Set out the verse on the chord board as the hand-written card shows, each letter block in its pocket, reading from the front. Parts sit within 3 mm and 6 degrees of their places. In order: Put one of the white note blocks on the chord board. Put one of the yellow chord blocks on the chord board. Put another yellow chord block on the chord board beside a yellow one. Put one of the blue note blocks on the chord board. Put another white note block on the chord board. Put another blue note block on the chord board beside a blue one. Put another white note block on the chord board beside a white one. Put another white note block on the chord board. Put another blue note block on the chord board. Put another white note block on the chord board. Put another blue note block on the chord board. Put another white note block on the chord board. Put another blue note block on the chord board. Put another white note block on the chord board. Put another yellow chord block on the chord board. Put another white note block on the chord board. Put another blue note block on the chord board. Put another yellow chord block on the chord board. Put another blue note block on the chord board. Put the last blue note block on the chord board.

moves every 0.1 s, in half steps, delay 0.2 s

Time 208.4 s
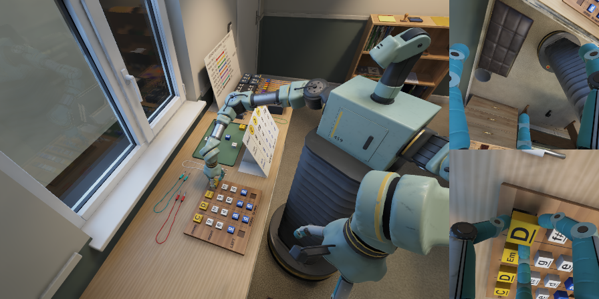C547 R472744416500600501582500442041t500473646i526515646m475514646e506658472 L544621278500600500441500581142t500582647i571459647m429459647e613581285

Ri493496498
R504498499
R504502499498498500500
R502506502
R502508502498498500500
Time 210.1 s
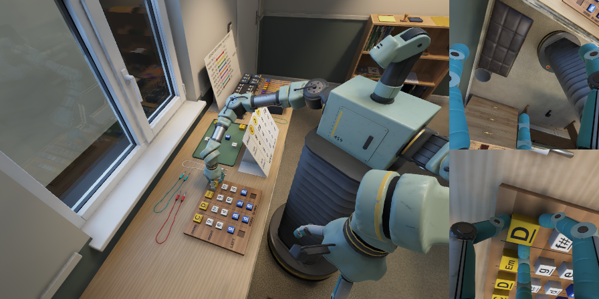C547 R472748416500600499582500443043t500471647i527516647m474515647e507660471 L544621279500600500441500581142t500582647i571459647m429459647e613581285

R502474500t500496500i502501500
R505460505500498500500t500497500
R508450529500488500500t500498500m499501500
R514450559500474500500
R521462598500456500500
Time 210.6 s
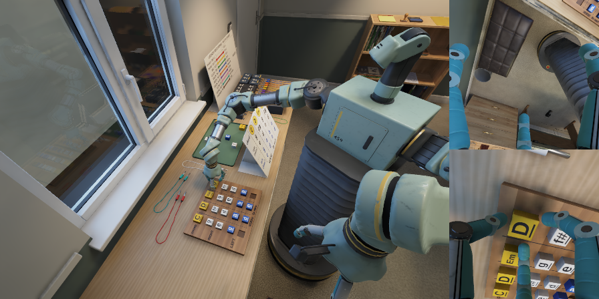C547 R472744417500600499583500444051t500466647i530517647m471517647e506658472 L544621278500600500441500581142t500582647i571459647m429459647e613581285

R527476626500442500500
R531488645500434500500
R530492651500430500500
R532496653502428500500
R532498653502426500500
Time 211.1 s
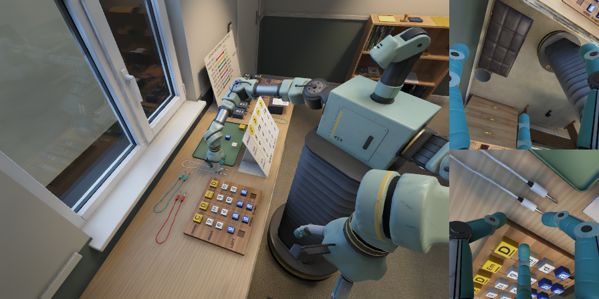C547 R476738440500600499597500477052t500466647i530517647m470517647e513649490 L544621279500600500441500581142t500582647i571459647m429459647e613581285

R532498653502426500500
R531496655500426500500
R531496655500426500500
R531496655500426500500
R530498649500428500500
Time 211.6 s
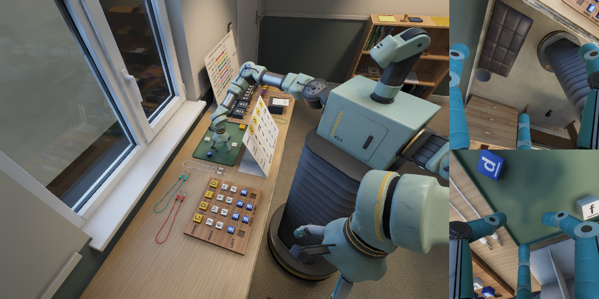C547 R483739474501600500595499531052t500466647i530517647m470517647e526638508 L544621279500600500441500581142t500582647i571459647m429459647e612581285

R529498641500434502500
R526502622500442502500e529480522
R522506602500452502500e520492515
R516514575502466500500
R511514551502480500500
